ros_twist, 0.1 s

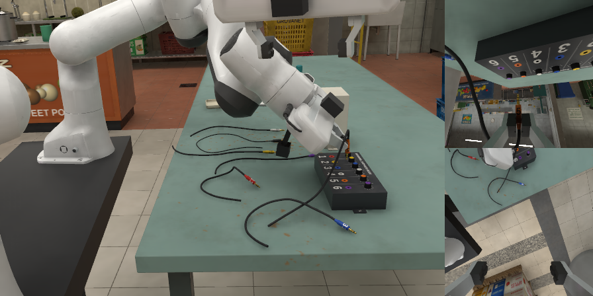R 527 -383 336, 11 9 -99, 87 -49 5, 80. L 666 -134 118, 70 -25 -66, 38 92 5, 6. Camera 405 -872 407, 4 93 -36, 100 -6 -4

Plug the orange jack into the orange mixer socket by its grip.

right_twist: {linear: {x: -0.001, y: -0.002, z: 0.000}, angular: {x: 0.00, y: 0.00, z: 0.00}}
right_gripper: {position: 0.080}
left_twist: {linear: {x: 0.002, y: 0.004, z: -0.091}, angular: {x: -0.08, y: 0.05, z: 0.14}}
left_gripper: {position: 0.000}
